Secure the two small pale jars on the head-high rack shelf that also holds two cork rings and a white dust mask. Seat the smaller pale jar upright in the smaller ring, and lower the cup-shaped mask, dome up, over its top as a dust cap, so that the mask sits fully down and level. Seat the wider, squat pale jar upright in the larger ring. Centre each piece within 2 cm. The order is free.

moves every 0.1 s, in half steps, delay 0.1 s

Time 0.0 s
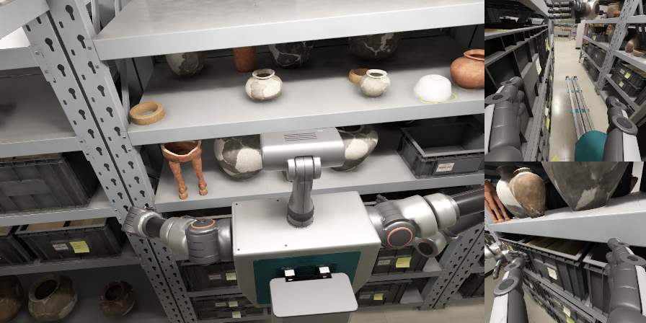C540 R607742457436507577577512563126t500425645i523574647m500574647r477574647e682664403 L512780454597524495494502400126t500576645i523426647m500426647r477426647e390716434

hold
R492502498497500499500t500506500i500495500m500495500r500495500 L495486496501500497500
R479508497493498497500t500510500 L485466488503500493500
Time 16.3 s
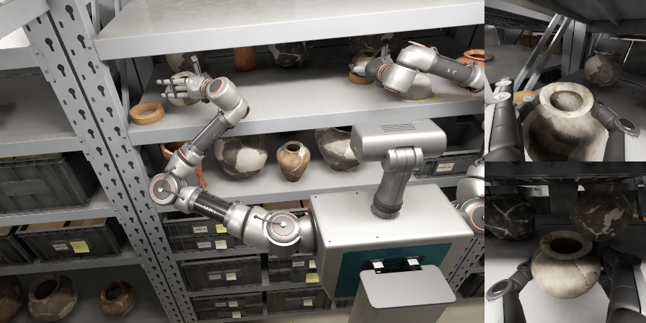C540 R604620527490518598599493511085t500449645i523540646m500552646r477544647e690628457 L439610497433513573574500568061t500542645i523416643m500463647r477416643e431667424

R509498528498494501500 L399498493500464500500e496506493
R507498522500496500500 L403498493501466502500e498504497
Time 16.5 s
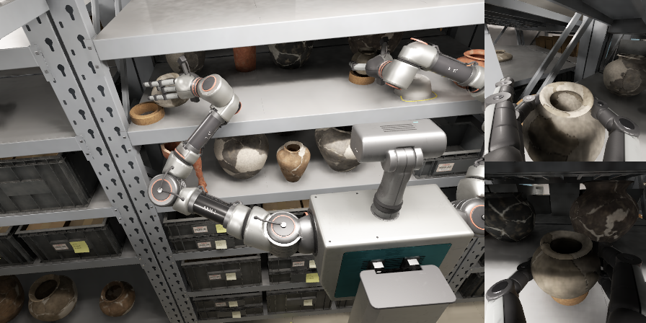C540 R605620531488520597599493514085t500449645i523540646m500552646r477544647e691631458 L425610496421513560561500580061t500542645i523416643m500463647r477416643e430667422

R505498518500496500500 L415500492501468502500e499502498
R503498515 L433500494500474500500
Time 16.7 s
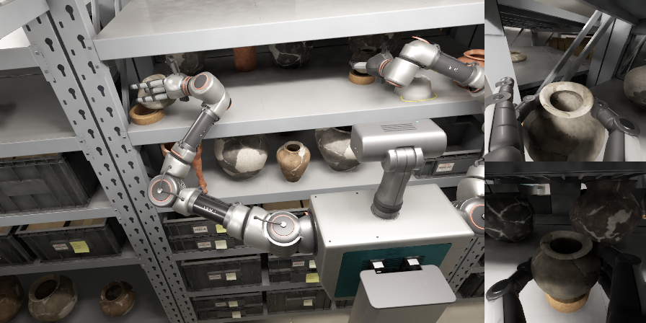C540 R606620534486520597599493515085t500449645i523540646m500552646r477544647e692632458 L414611495414513550550500586061t500542645i523416643m500463647r477416643e430668422

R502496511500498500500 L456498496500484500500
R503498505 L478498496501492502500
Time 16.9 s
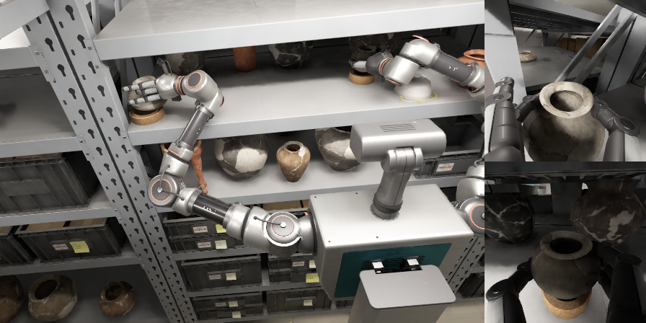C540 R606620535486520597598493516085t500449645i523540646m500552646r477544647e692633458 L409611494412513545545500589061t500542645i523416643m500463647r477416643e430668422

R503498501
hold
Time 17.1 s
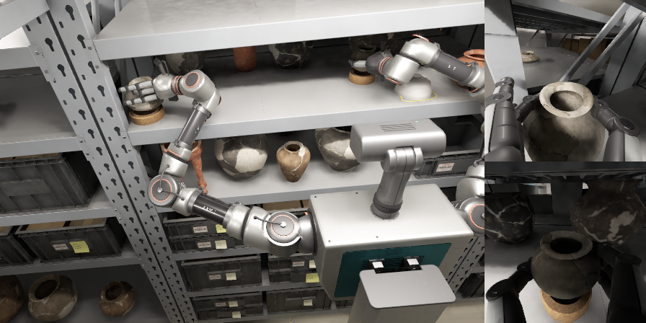C540 R606620536485520597598493516085t500449645i523540646m500552646r477544647e692633459 L407611494410513543543500590061t500542645i523416643m500463647r477416643e430668422

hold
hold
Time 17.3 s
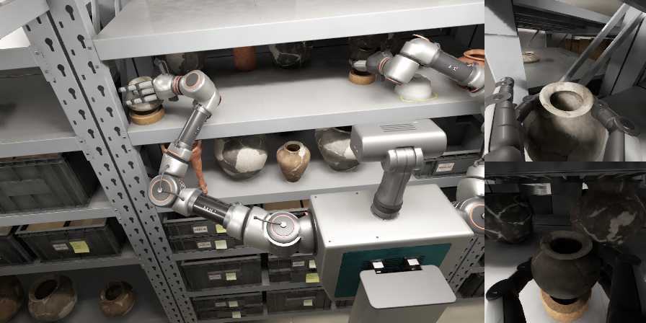C540 R606619536485520597598493516085t500449645i523540646m500552646r477544647e692633459 L408611494410512543543500590061t500542645i523416643m500463647r477416643e430668422

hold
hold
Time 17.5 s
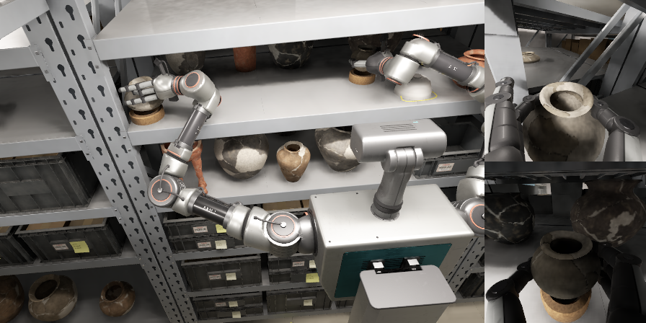C540 R606620536485520597598493516085t500449645i523540646m500552646r477544647e692633459 L408611494410512543543500590061t500542645i523416643m500463647r477416643e430668422

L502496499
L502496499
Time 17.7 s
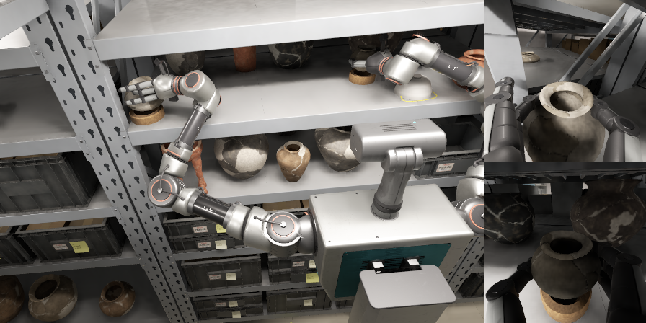C540 R606620536485520597598493516085t500449645i523540646m500552646r477544647e692633459 L408611494411512543543500590061t500542645i523416643m500463647r477416643e430668422

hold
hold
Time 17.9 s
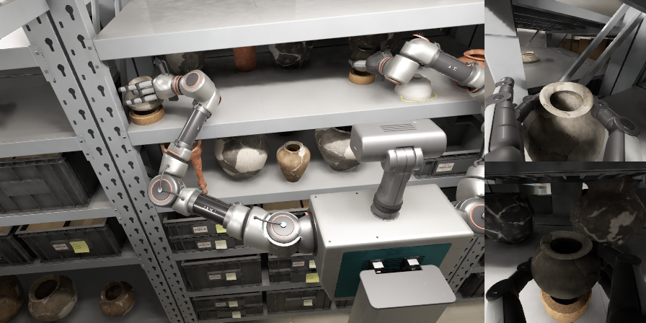C540 R606620536485520597598493516085t500449645i523540646m500552646r477544647e692633459 L408611494411512543543500590061t500542645i523416643m500463647r477416643e430668422

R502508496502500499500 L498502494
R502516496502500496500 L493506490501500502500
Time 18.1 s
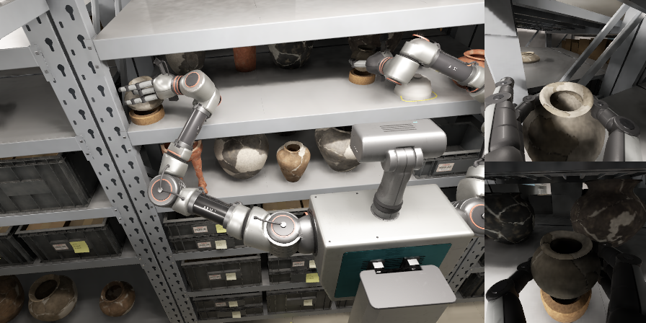C540 R606620536485520597598493516085t500449645i523540646m500552646r477544647e692633459 L408611494411512543543500590061t500542645i523416643m500463647r477416643e430668422

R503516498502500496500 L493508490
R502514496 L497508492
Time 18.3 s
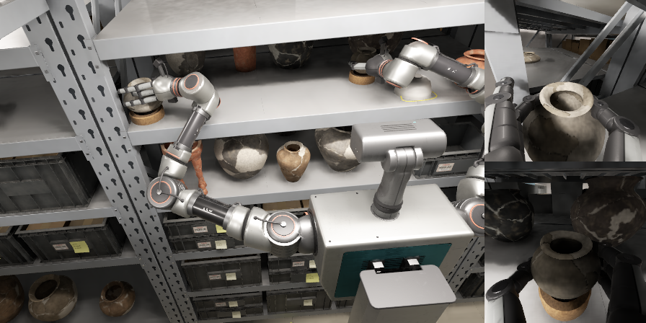C540 R606622535486519597598491516085t500449645i523540646m500552646r477544647e692634459 L406612493410512543543500590061t500542645i523416643m500463647r477416643e429669420

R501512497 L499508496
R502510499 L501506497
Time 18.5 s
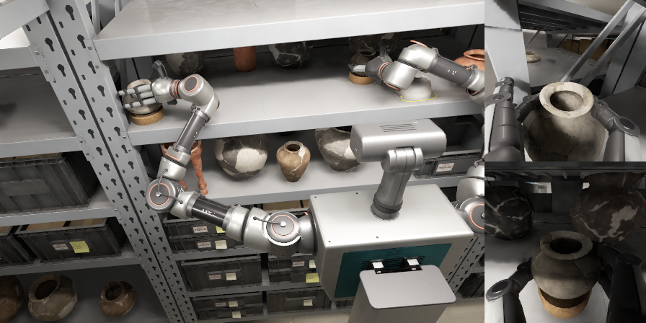C540 R606624535486519597598491516085t500449645i523540646m500552646r477544647e693634459 L406613492410512543543500590061t500542645i523416643m500463647r477416643e429670420

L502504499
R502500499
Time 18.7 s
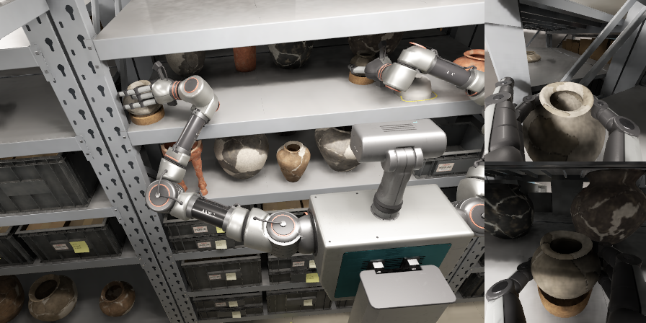C540 R606625535486519597598491516085t500449645i523540646m500552646r477544647e693635459 L406614492410511543543499590061t500542645i523416643m500463647r477416643e429670419

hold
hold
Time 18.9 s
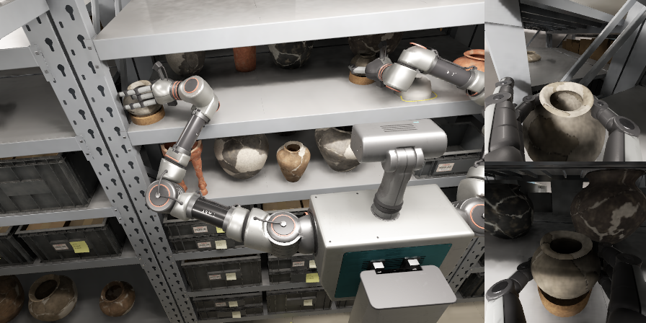C540 R606625535486519597598491516085t500449645i523540646m500552646r477544647e693635459 L406614492410511543543499590061t500542645i523416643m500463647r477416643e429670419

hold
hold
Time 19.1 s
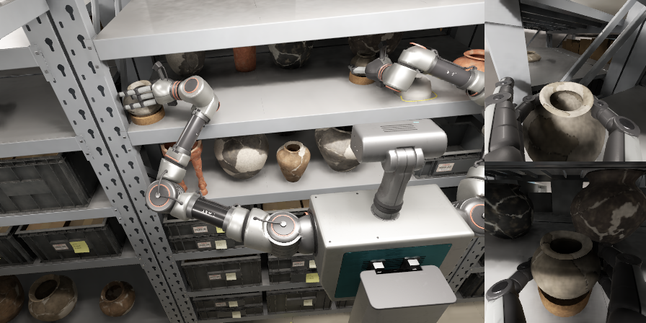C540 R606625535486519597598491516085t500449645i523540646m500552646r477544647e693635459 L406614492410511543543499590061t500542645i523416643m500463647r477416643e429670419

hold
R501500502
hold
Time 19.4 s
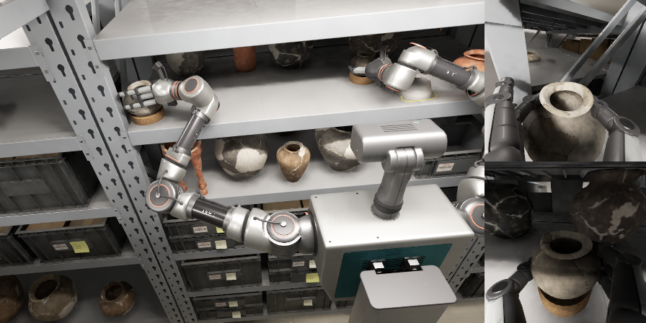C540 R606625535486519597598491516085t500449645i523540646m500552646r477544647e693635459 L406614492410511543543499590061t500542645i523416643m500463647r477416643e429670419

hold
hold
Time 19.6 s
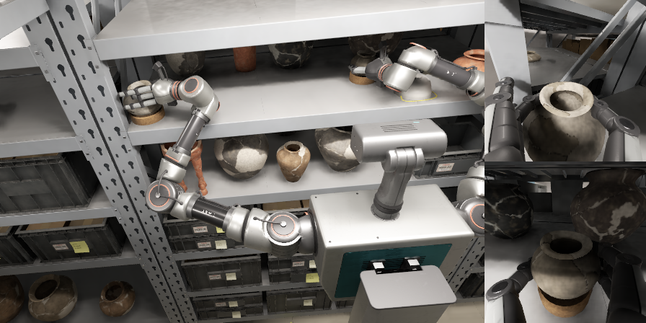C540 R606625535486519597598491516085t500449645i523540646m500552646r477544647e693635459 L406614492410511543543499590061t500542645i523416643m500463647r477416643e429670419

R498502501t500510501i500496500m500491501r500494500 L501504502t500490499m500517497
Rt500499500i500499500m500500501r500499500 Lt500501500m500501500
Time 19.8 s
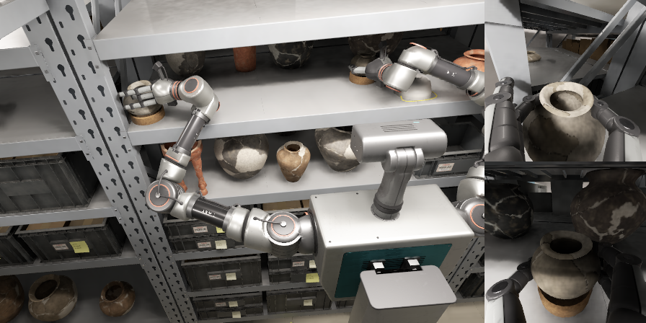C540 R606625535486519597598491516087t500448645i523540647m500553646r477545647e693635459 L406614492410511543543499590062t500542645i523416643m500463647r477416643e429670419

Ri500501500m500501500r500501500 Lm500499500
R498500501t500499500i500502500m500501500r500501500 L501502502t500502500m500499500
R498498501t500499500i500502500m500501500r500502500 L501500502t500502500m500499500
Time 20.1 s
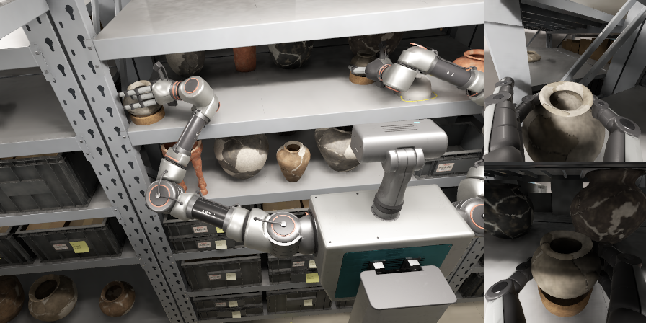C540 R606625535486519597598491516090t500447645i523541647m500554647r477546647e693635459 L406614492410511543543499590065t500544645i523416643m500461647r477416643e429670419

R500496500t500498500i500503500m500502500r500503500 L498498501t500503500m500499500
Rt500492500i500512500m500508500r500511500 Lt500509500i500493495m500491500r500493495
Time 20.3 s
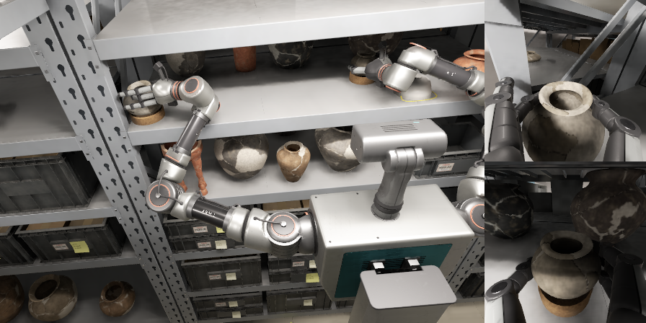C540 R606625535486519597598491516091t500446645i523543647m500555647r477547647e693635459 L406614492410512543543500590068t500545645i523416643m500459647r477416643e429670419

R500496500t500487500i500518500m500512500r500517500 L500496500t500513500i500490494m500483499r500490494
Rt500484500i500518500m500514500r500518500 Lt500517500i500489493m500481499r500489493
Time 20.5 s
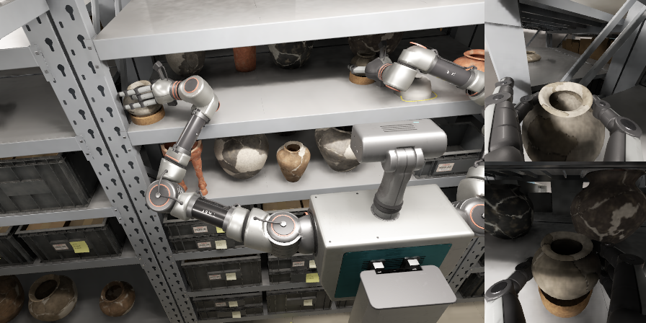C540 R606624535486519597598491516099t500443645i523549647m500559647r477553647e693635459 L406614492410512543543500590076t500549645i523413641m500455647r477413641e429670419

R502498499t500484500i500519500m500512500r500513500 L502498499t500514500i500489492m500484499r500489492
R503498486i500511500r500508500 L509500496t500510500i500493494m500491500r500493494
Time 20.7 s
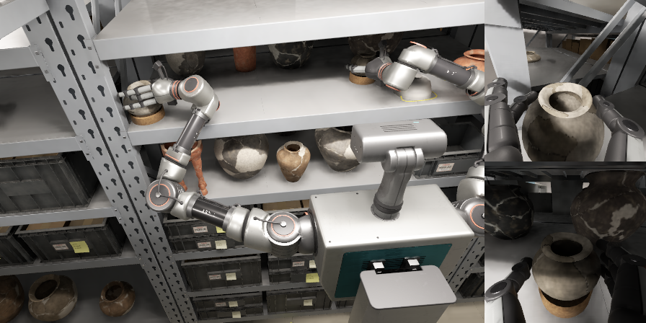C540 R606624535486519597598491516119t500433645i523561647m500569647r477565647e693635459 L406613492410512543543500590098t500558645i523405636m500442647r477405636e429670419

R505498468t500495500i500508500m500503500r500506500 L520502491t500506500
R505492443t500498500i500504500 L534498482i500496496r500496496
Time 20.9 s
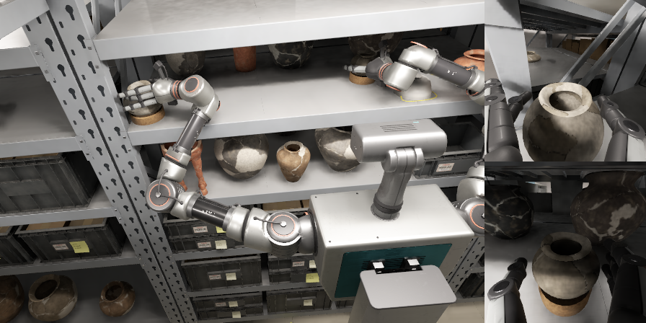C540 R606624534486519597598491516126t500427645i523569647m500573647r477569647e693634459 L407613492410512543543500590108t500563645i523402633m500437646r477402633e429670419

R504484420e513476469 L548492478500504500500t500501500i500497498r500497498e500490500
R506480405499500498500e514470464 L563490472500510500500e501488497
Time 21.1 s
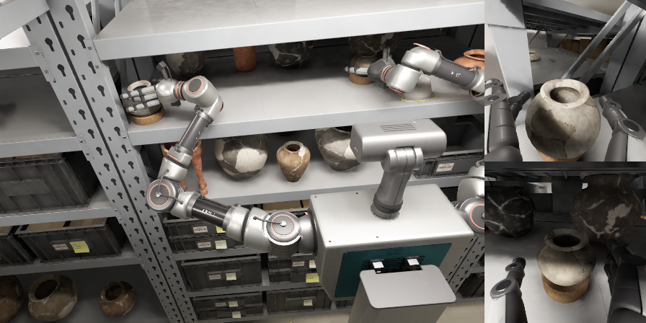C540 R607623526486519597598491516126t500425645i523573647m500574647r477573647e696632455 L412613490411511544544500590112t500566645i523403634m500436647r477403634e429669419

R506480395e514470464 L570490467500516500500i500496496r500496496e502492499
R509486392498498497500 L568492471500522500500i500497497r500497497e497496492
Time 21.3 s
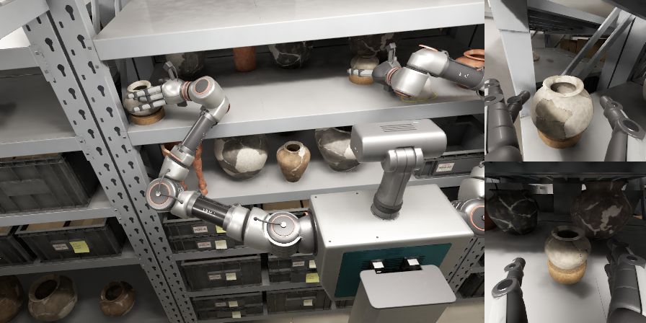C540 R608620515486519597598490516126t500425645i523574647m500574647r477573647e697628451 L420612487413511548548500588112t500566645i523401632m500436647r477401632e429668419

R517492397499498496500 L558494478500526500500
R532498404499496496500 L547496483500528500500
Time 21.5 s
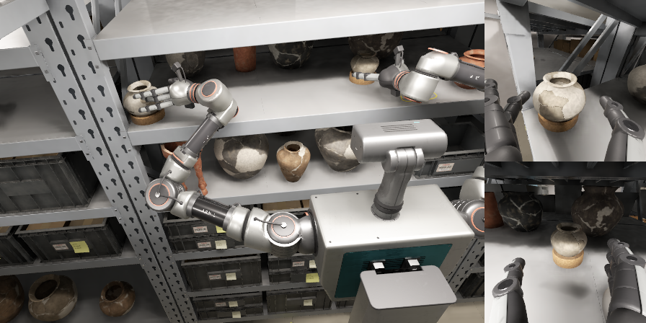C540 R609619505485519597598489517126t500425645i523574647m500574647r477573647e698627448 L426611484416511554554500584112t500566645i523399631m500436647r477399631e429668418

R549504412499496496500 L540500485499530498500i500499499r500499499
R570512424499496496500 L538502482499530498500
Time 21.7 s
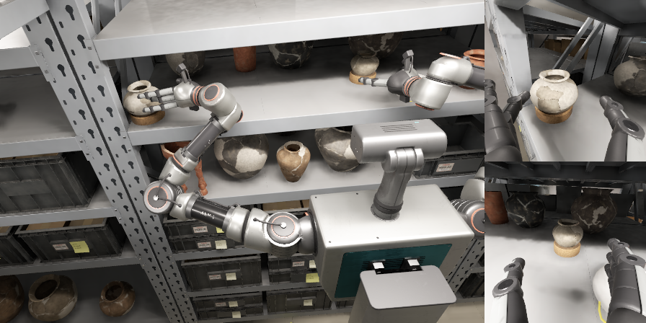C540 R612619494484519597598488518126t500425645i523573647m500574647r477573647e702626444 L431611482422510562563500578112t500566645i523398630m500436647r477398630e428668416

R585518436499494496500 L539502479500530500500
R593522449499494496500 L543504474500530500500
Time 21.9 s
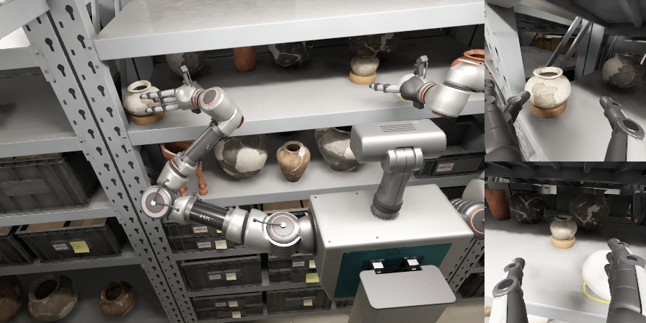C540 R621621484482518597597486520126t500425645i523573647m500574647r477573647e714633435 L436611480432511573573500568112t500566645i523398629m500436647r477398629e426670410

R596526464499494496500e589586428 L546504471499528498500
R591526477501494497500e578592426 L543502474499522498500
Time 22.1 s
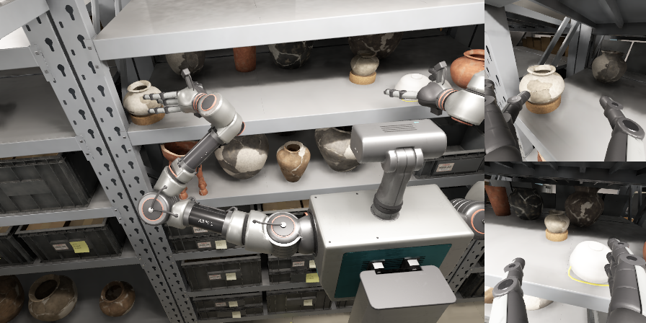C540 R629622480481518596596484522126t500425645i523573647m500574647r477573647e719637431 L440612478439511578579500562112t500566645i523398629m500436647r477398629e425670408

R578524486502496499500e561588433 L536502478497518499500
R554520498 L526502485497514499500
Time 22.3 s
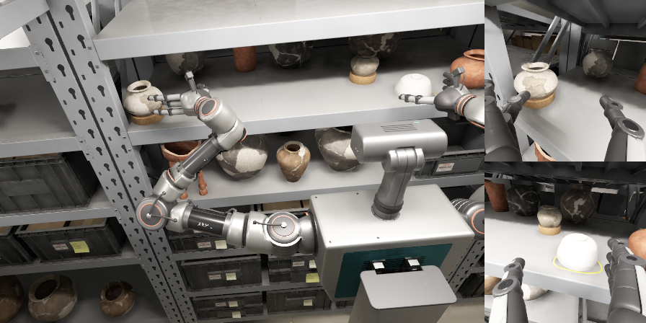C540 R642626476478518596595483525126t500425645i523573647m500574647r477573647e731653419 L447612474447511584585500553112t500566645i523398629m500436647r477398629e424670404

R531514506499498498500 L516500492499510498500
R510506508 L505502497
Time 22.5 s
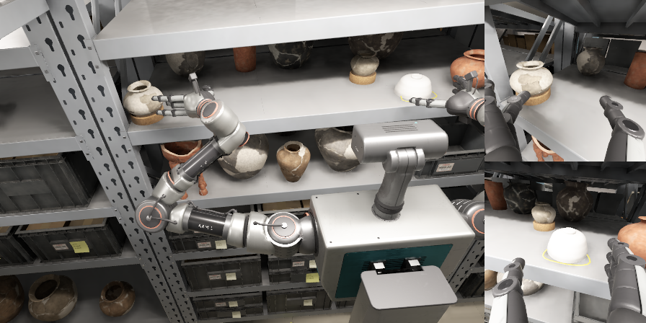C540 R647628476478517596595483525126t500425645i523573647m500574647r477573647e733658416 L450612472452512587587500549112t500566645i523398629m500436647r477398629e424670403

R501502504 L500502500
hold
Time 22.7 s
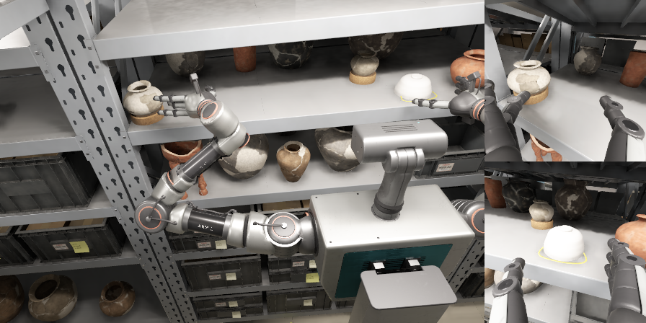C540 R648629477477518596595482526126t500425645i523573647m500574647r477573647e734658415 L450612472453512587588500548112t500566645i523398629m500436647r477398629e424670403

hold
R497502521500494500500
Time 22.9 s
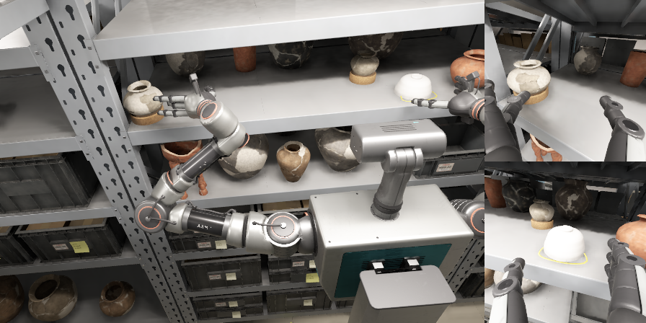C540 R648629477477518596595482526126t500425645i523573647m500574647r477573647e734658415 L450612472453512587588500548112t500566645i523398629m500436647r477398629e424670404

R492506546500488500500
R489512573498484501500
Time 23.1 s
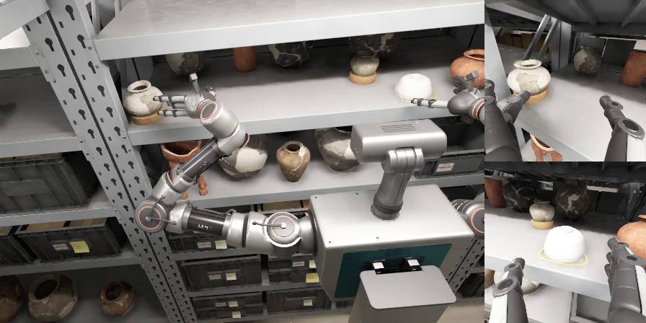C540 R647629478475518595594482528126t500425645i523573647m500574647r477573647e734659416 L450612472453512587588500548112t500566645i523398629m500436647r477398629e424670404

R485514589498484501500
R484512583500486500500
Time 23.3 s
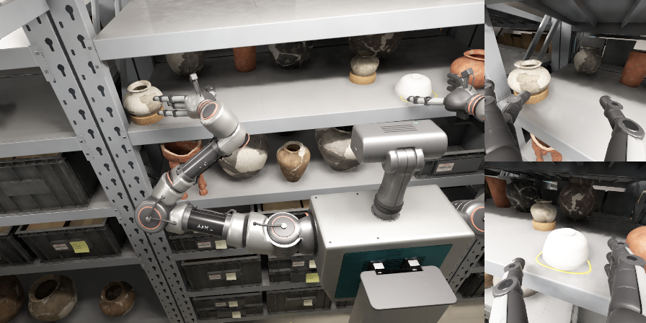C540 R646630486470519593593483533126t500425645i523573647m500574647r477573647e734661417 L450612472453512587588500548112t500566645i523398629m500436647r477398629e424670404

R484510566500490500500
R487506542
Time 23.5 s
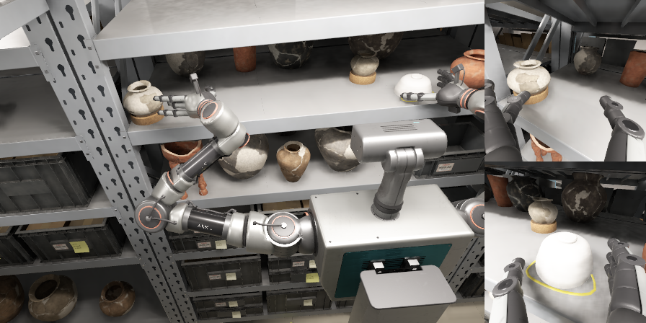C540 R644632498464519591590483539126t500425645i523573647m500574647r477573647e733662422 L450612473453512587588500548112t500566645i523398629m500436647r477398629e424670404

R490504524
R495502511
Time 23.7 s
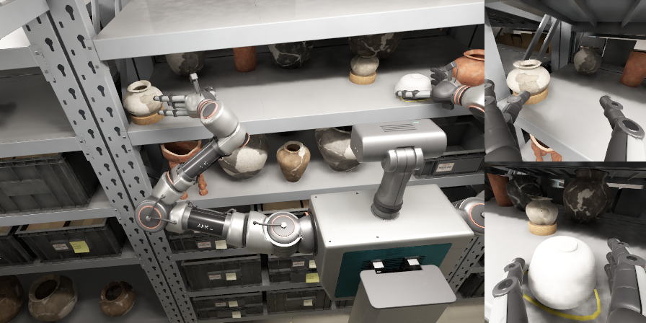C540 R642632502463519591590483540126t500425645i523573647m500574647r477573647e732662424 L450612472453512587588500548112t500566645i523398629m500436647r477398629e424670404

hold
hold
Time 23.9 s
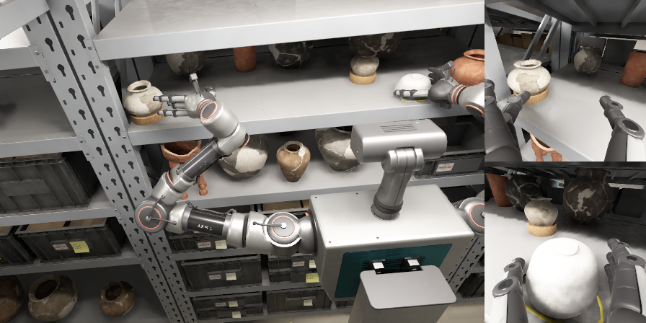C540 R642632503463519591590483540126t500425645i523573647m500574647r477573647e732662424 L450612472453512587588500548112t500566645i523398629m500436647r477398629e424670404

Rt500503500i500498500m500497500r500498500
Rt500509500i500492500m500492500r500492500
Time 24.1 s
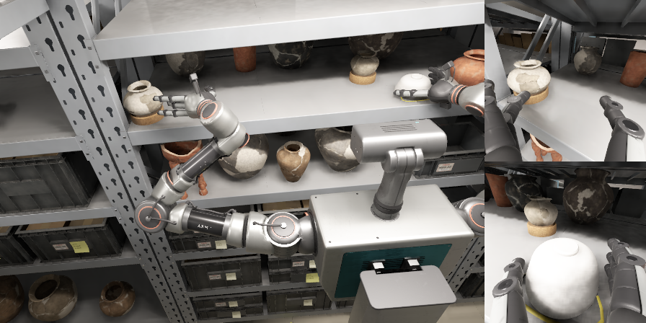C540 R642632503463519591590483540126t500425645i523573647m500574647r477573647e732662424 L450612472453512587588500548112t500566645i523398629m500436647r477398629e424670404

Rt500512500i500489500m500488500r500489500
Rt500511499i500490499m500489499r500490499
